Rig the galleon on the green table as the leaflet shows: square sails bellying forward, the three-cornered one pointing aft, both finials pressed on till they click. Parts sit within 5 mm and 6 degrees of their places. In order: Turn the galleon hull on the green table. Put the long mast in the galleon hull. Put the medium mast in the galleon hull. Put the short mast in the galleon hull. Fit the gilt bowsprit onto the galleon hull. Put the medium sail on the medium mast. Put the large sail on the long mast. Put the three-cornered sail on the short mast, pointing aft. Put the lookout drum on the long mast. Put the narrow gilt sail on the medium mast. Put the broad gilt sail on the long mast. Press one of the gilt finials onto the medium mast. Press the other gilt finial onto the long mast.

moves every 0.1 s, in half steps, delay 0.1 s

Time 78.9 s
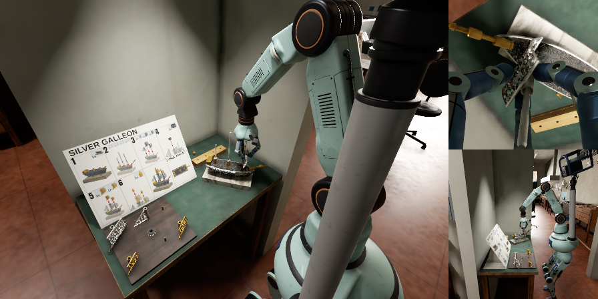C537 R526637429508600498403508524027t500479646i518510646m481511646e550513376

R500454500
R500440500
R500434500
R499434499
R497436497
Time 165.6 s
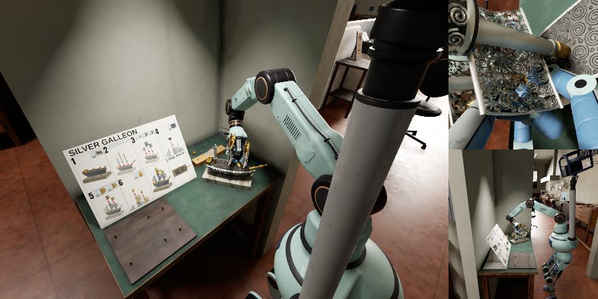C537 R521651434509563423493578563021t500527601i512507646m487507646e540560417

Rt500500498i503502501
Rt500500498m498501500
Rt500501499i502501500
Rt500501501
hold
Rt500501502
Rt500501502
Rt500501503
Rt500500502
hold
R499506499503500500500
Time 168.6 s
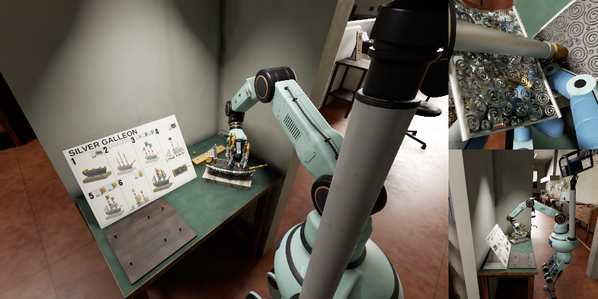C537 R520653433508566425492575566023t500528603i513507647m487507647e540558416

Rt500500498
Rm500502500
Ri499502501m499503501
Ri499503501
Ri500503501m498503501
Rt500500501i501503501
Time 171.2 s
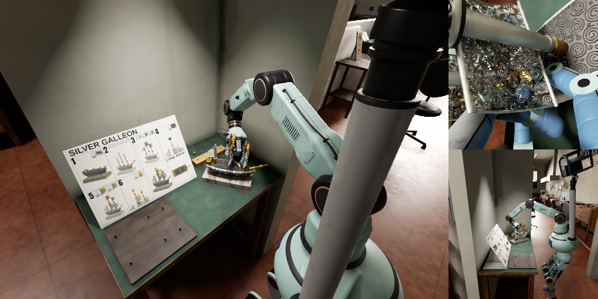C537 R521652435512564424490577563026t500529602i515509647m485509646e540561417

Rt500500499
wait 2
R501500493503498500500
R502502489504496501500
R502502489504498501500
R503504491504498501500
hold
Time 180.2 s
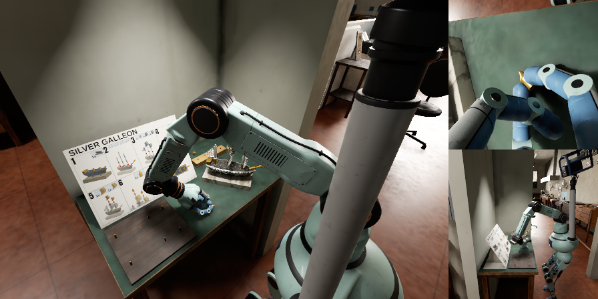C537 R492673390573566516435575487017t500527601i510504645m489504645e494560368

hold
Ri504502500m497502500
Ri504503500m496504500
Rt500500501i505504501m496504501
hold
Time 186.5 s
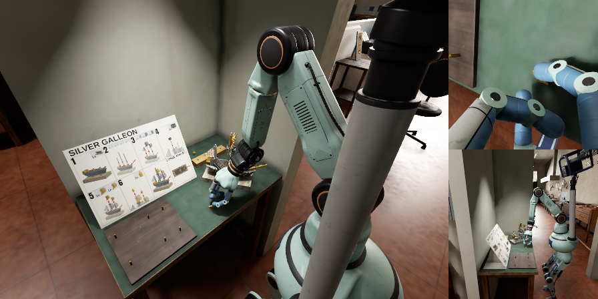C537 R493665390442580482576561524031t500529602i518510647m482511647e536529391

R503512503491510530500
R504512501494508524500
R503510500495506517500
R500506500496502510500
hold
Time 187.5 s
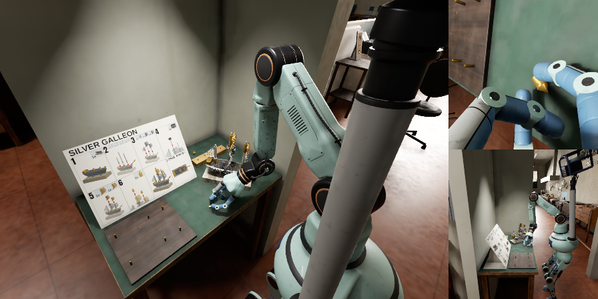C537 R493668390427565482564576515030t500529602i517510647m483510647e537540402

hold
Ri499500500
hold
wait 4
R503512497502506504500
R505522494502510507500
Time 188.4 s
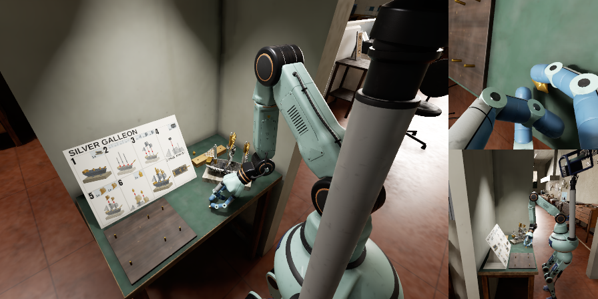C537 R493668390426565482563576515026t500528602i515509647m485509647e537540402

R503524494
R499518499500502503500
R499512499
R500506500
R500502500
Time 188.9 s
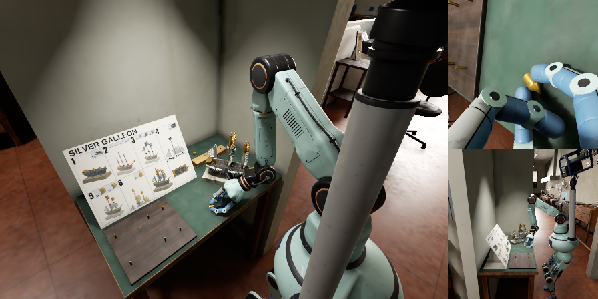C537 R494673389423563485561578512026t500529602i515509647m485509647e535547407

hold
hold
Ri494496498m506496498
hold
Ri494497498m506496498
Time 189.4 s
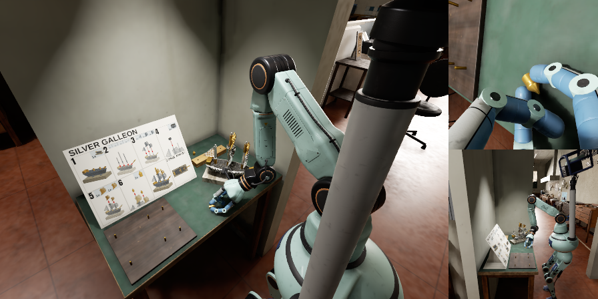C537 R493673389423563485561578512022t500529602i513506646m488507646e535547407

Ri493497498m507497498
Ri493498498m507498498
Rm506499498
Rt500499499i495501498m504501499
hold
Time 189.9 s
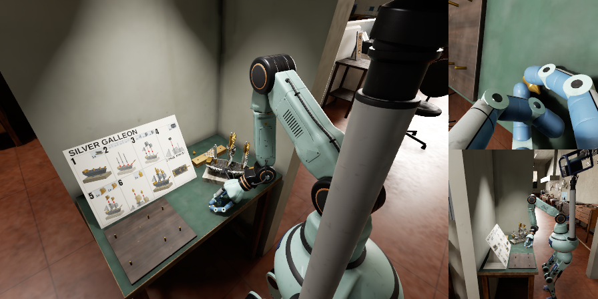C537 R494673389423563485561578512018t500528602i510504646m490504646e535547407

hold
hold
R500498500
R500494500
R500488500
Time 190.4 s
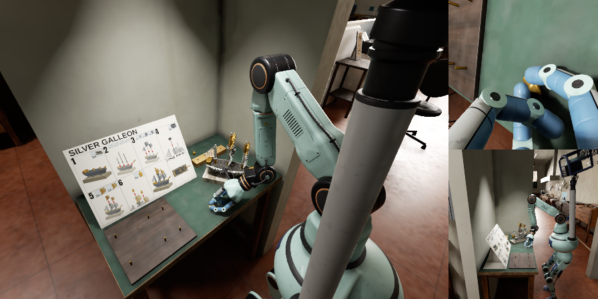C537 R493672389423563485561578512018t500528601i510505646m490505646e535547407

R500486500
R500490500
hold
hold
hold
Rt500499499i504502500m496502500
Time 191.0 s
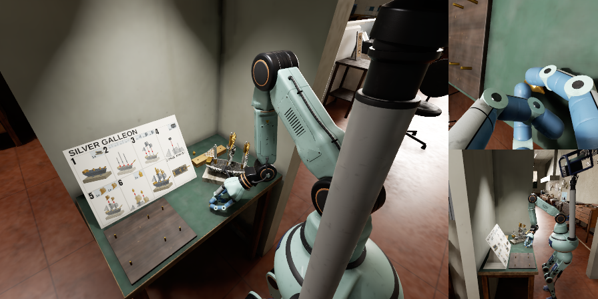C537 R494670390424563485562578512018t500528601i510506646m490505646e535544405

Rt500500498
Ri504502500
Ri504502500m496503500
Ri502501500m498502500
Rt500500501i502501501
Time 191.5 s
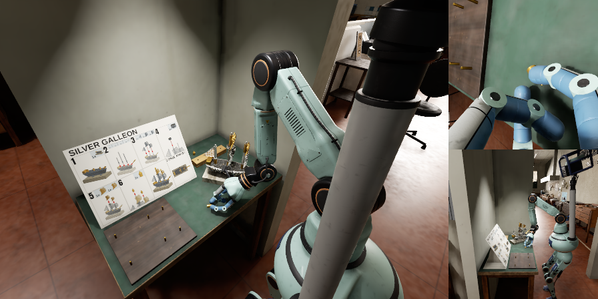C537 R494670389423563485561578512024t500528599i514508645m486508646e535544405

Rt500500502m500500501
Rt500501503i500500501m500500501
hold
hold
hold
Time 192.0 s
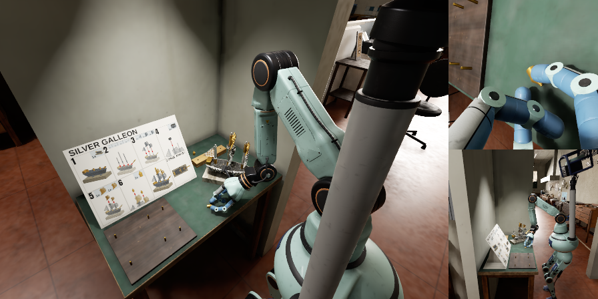C537 R494670389423563485561578512026t500528602i515509646m485509647e535544405

hold
hold
R490502502500512494500
R482504502500522492500
R486508500500516494500
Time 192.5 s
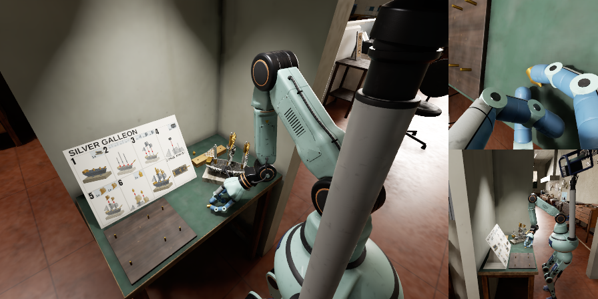C537 R492671390424565490564576509026t500529602i515509646m485509647e532543403

R496512502
R500510503
R501508501
hold
hold
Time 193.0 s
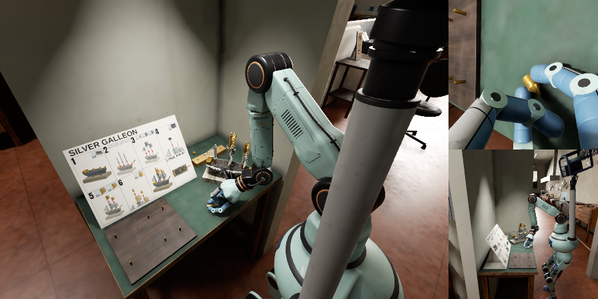C537 R491673390425566493565575506026t500529602i515509646m485509647e531546403

hold
Ri499499500m502499500
hold
hold
hold
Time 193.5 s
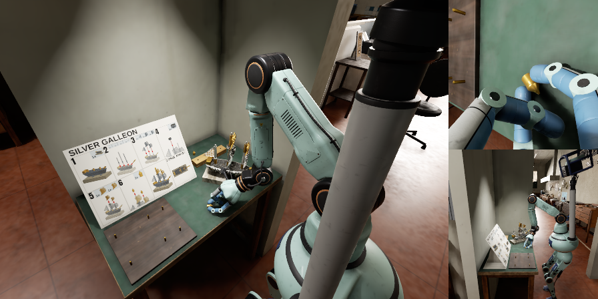C537 R491673390425566493565575506025t500529602i514508647m486508647e531546403

hold
hold
Ri499500500
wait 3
R500502500i498499500m501500499
hold
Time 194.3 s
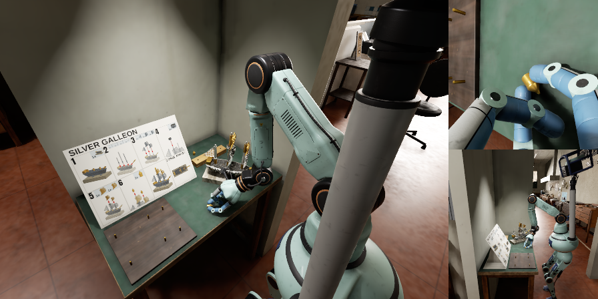C537 R491673390425566493565575506025t500529602i514508647m486508647e531546403

R500502500i497499500m502500499
Ri497500499m502500499
hold
Ri498501498
Ri493498498m505499500
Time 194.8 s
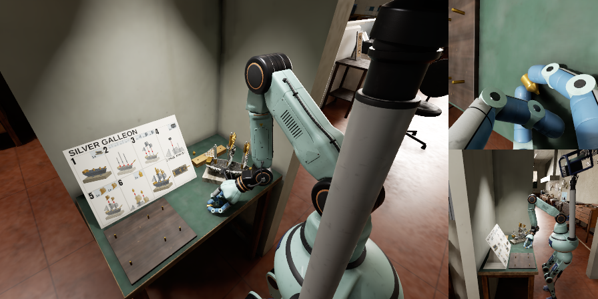C537 R491673390425566493565575506023t500529602i513507647m486507646e531546403

Ri491497496m507497497
Rm507497497
Rt500499499i493498497
Ri494499497m507499497
hold
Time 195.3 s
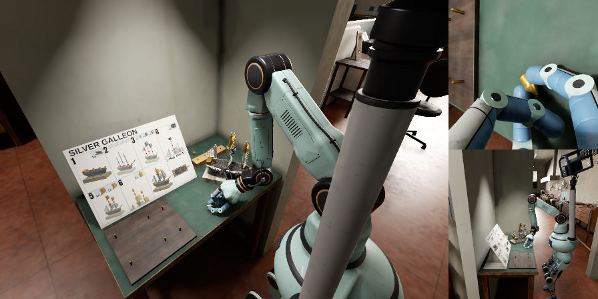C537 R491673390425566493565575506021t500529602i511505646m487506646e531546404

hold
hold
hold
hold
R499490501500500497500
R497482500498498493500
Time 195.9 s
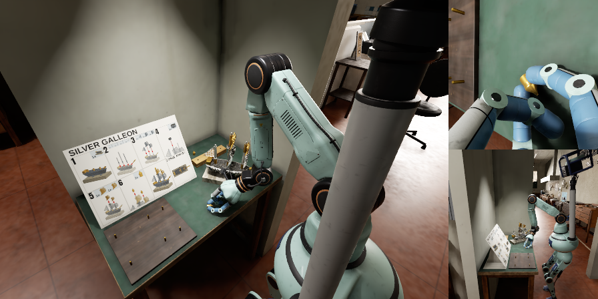C537 R491673390425566493566575506021t500528601i511505646m487506646e531545403

R497480500498494487500
R496482502497492480500
R493482502496490472500
R492482500496490469500
R493480502498488470500
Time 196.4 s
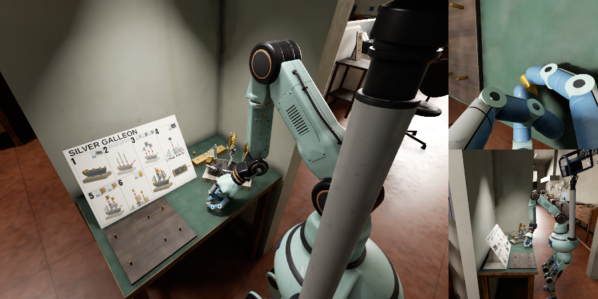C537 R491669390436576487576565508021t500528601i511505646m487506646e532534394

R493482502499488469500
R493482502499486469500
R492484500499486469500
R493486502499488469500
R493488502502486469500
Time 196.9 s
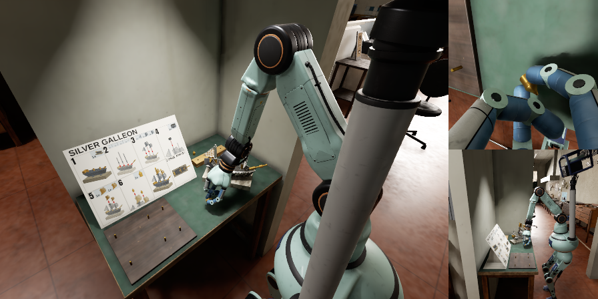C537 R489664391461590480589542517021t500528601i511505646m487506646e532525383

R494490500503486470500
R494492500503486470500
R494494500503484470500
R494496500506482470500
R494500500510482471500
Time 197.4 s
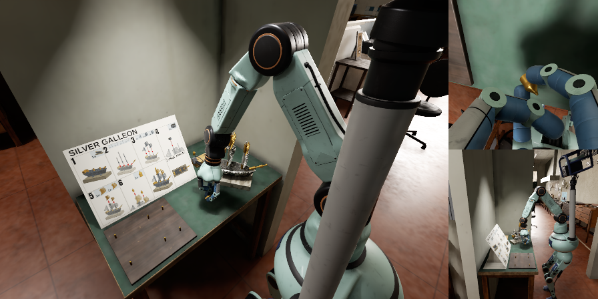C537 R488662391490597479594517530021t500528601i511505646m487506646e528525378

R496502499512484473500
R494504497512484473500
R494508497513482474500
R494512497515482475500
R494512497518484478500
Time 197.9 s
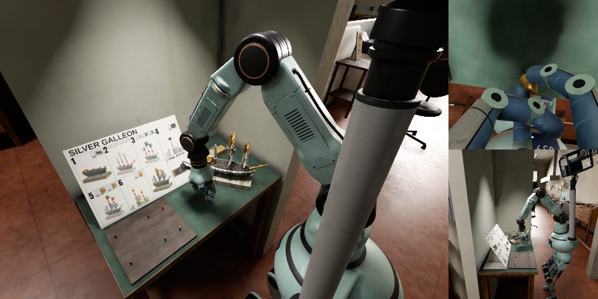C537 R487663391518598489589489545021t500528601i511505646m487506646e519530374

R494514497519484480500
R496518496519482480500
R496520496521484481500
R496520496522484482500
R497522494525484482500
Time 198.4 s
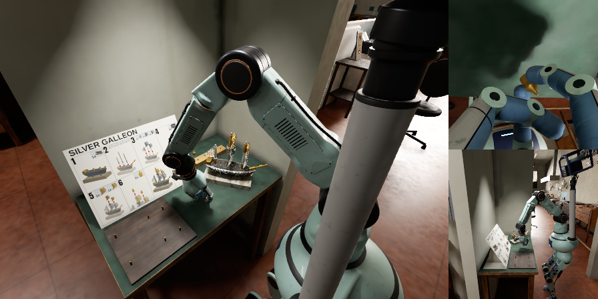C537 R486667391536593509576464554021t500528601i511505646m487506646e509536369

R497524494525486482500
R496522496524488486500
R496520496521490489500
R497518497514492491500
R499518499508494494500
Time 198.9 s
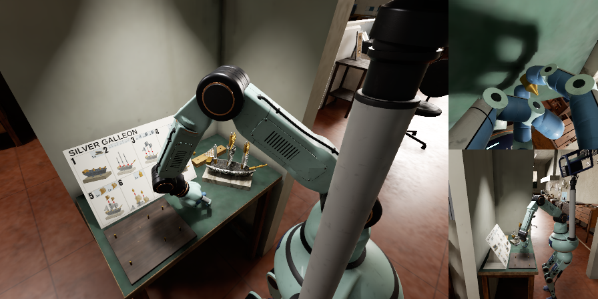C537 R485672391547582533563443553021t500528601i511505646m487506646e499546363

hold
R501504499503500500500
hold
hold
R500502500
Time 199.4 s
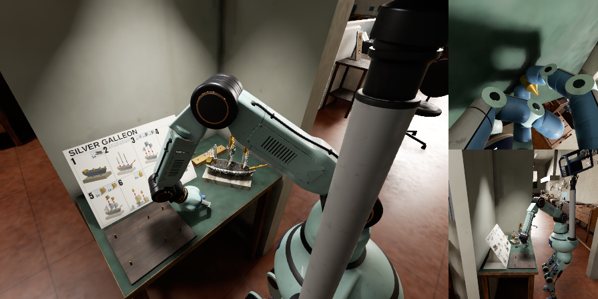C537 R485675391548579538560439551021t500528601i511505646m487506646e497549361

R500506500
hold
R500504500
Rt500499498
R501504501
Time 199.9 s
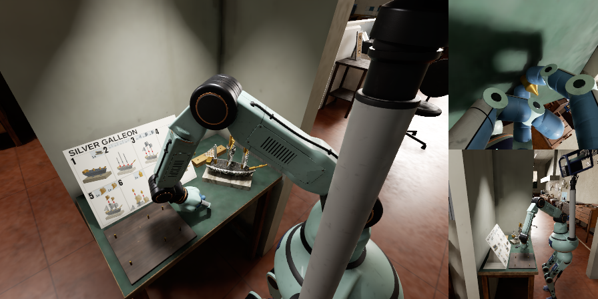C537 R485675390548579538560439551021t500528601i511506646m487506646e497550361

Rt500500498i495499498
hold
Rt500501500
Rt500501501
Rt500500501i504502499m496502499
Rt500499499
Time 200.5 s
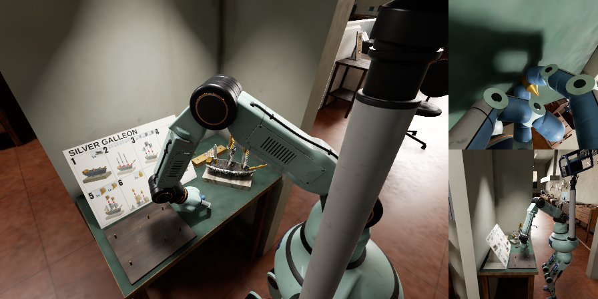C537 R485675391548579538560439551021t500528600i511506645m487506646e497550361

Rt500499499
Rt500499499i504502500m496502500
Rt500500499i504502499m496503501
Ri505503500m497502501
Ri505503502
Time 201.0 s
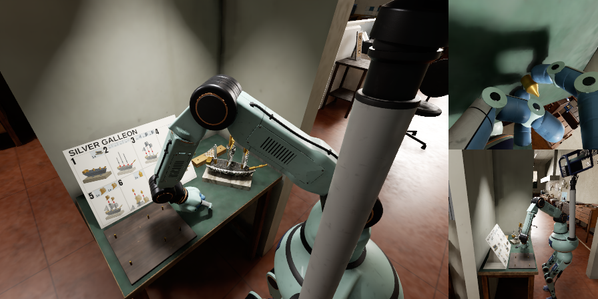C537 R485676391548579538560439551029t500527598i516509644m481509646e497550362

Rt500500501i502502502m500501501
Rt500500502
Ri500500501m500501500
Rt500501502i500500501
Rt500501503
hold
R499496499t500489521
R497476497t500455541m499501500
R496456496t500455538
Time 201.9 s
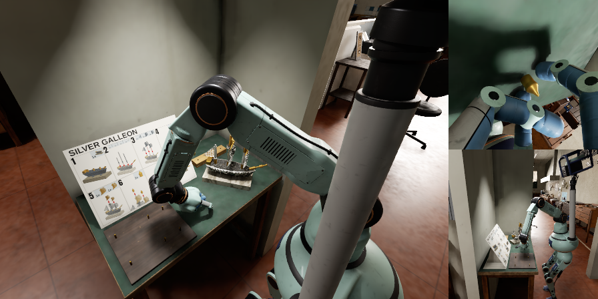C537 R485676391548579538560439551032t500527606i520511647m480511646e497550361

R494446495497500500500t500462525
R494448495496498502500t500482508
R496464499493496504500t500492503
R500482500490496507500
R501490501488496510500
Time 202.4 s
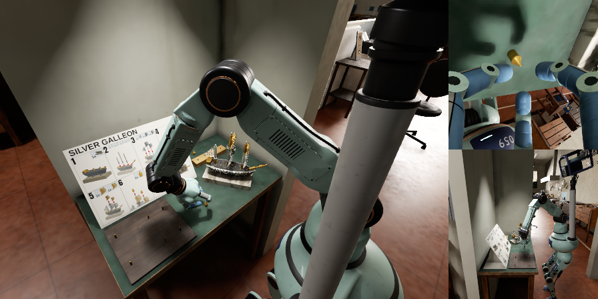C537 R484664390546581536561442554030t500478646i520511647m479512646e503540360

R500492503488496510500t500499501
R503494503489496509500
R503494503489494509500
R504494504489494509500
R504494504489496509500
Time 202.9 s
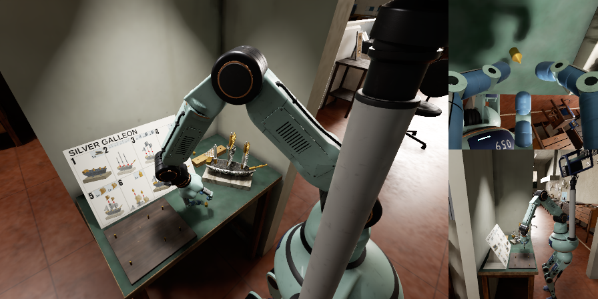C537 R484662390537588529563454563031t500476647i520511647m479512646e508534362

R504496501489496509500
R503496503488494510500
R504498504489494509500
R504498504490496510500
R504498504490496510500
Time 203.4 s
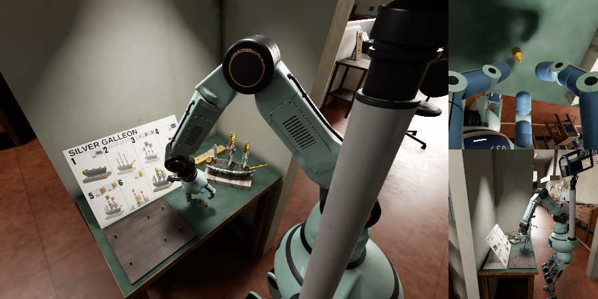C537 R485661390527594521563466570031t500476647i520511647m479512646e514529364

R504498504489494509500
R504500504489494509500
R506502503492496509500
R504500501492496509500
R503500503490494510500
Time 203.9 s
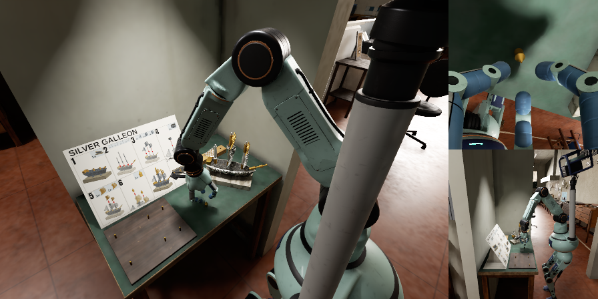C537 R486661391518597514562478575031t500476647i520511647m479512646e519526367

R504502504490494510500
R504502504490494510500
R503502503490494510500
R503504503492496509500
R503504503492496509500
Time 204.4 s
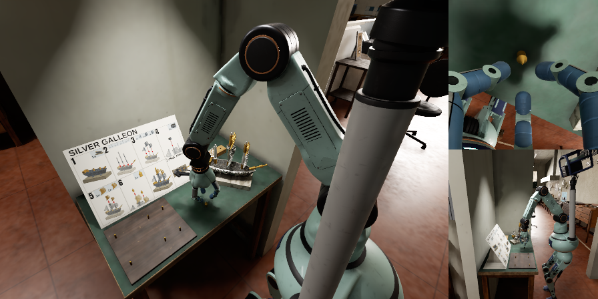C537 R487661392508599506559490580031t500476647i520511647m479512646e522524369

R503506503492494509500
R501512501493496507500
R501518501495498506500
R501512501
hold
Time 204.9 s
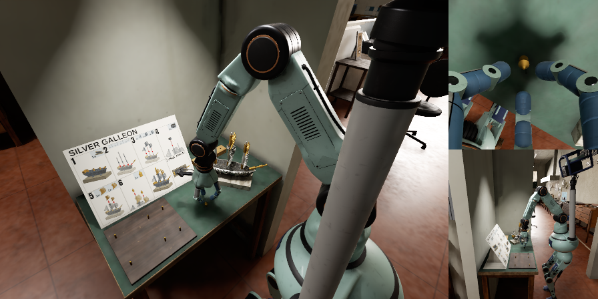C537 R487664392501600500557499582031t500476647i520511647m479512646e523525372

hold
R501522499500498503500t500504500i497498500m504498500
R504542498t500505498i495497498m504498498
R504544498t500503500i497499500m503498500
R500532500t500505498i495497498m505497498
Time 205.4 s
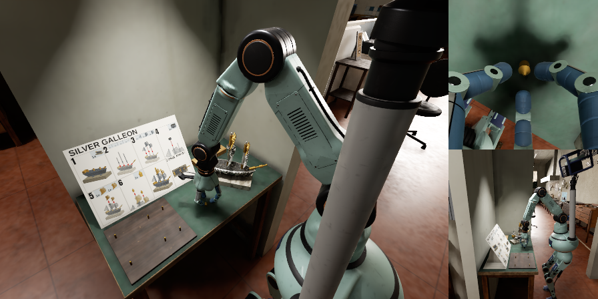C537 R488669392499600500556500583026t500479647i518510646m482511646e521528374

R500518500t500500501i500500501m500500501
Rt500503499i496497499m504498499
R500500500t500498501i502501501m499501501
hold
Rm498501501
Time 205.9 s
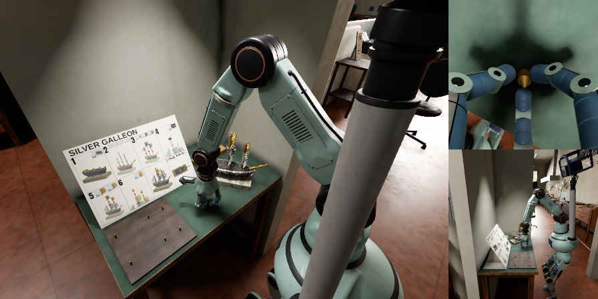C537 R488673392499600500556500583018t500482646i514508646m485509645e519531376

hold
R500502500
R500504500
hold
hold
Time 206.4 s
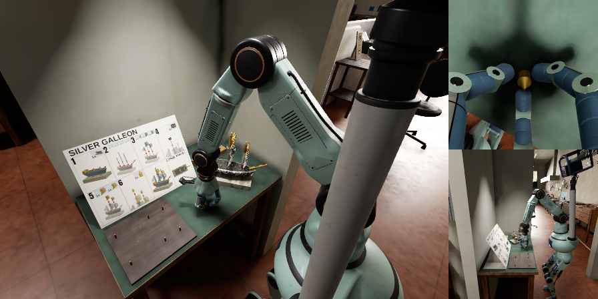C537 R488674392499600500556500583023t500481647i517509646m483510646e518531376

Rt500501500i499500500
Rt500505500i496498500m504498500
hold
Rt500505500i496498500
Rt500505500i496498500m504497500
Rt500505500i496498500m504498500
Rt500501500i498499500m504497500
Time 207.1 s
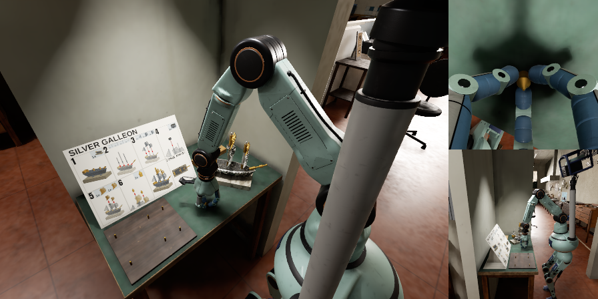C537 R488674392499600500556500583013t500486647i513507647m487508646e518531376

Rt500503498i495497497m504498497
Rt500508495i489494493m510494493
Rt500513493i484491490m515491490
Rt500513493
R500486500i485491491
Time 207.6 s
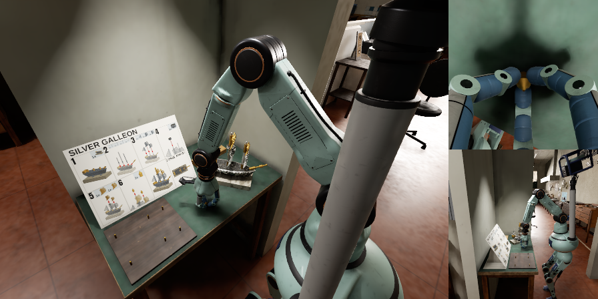C537 R488674392499600500556500583008t500488646i510506646m489506646e518531376

R500466500
R500446500
R501434499
R501444499
R500470500
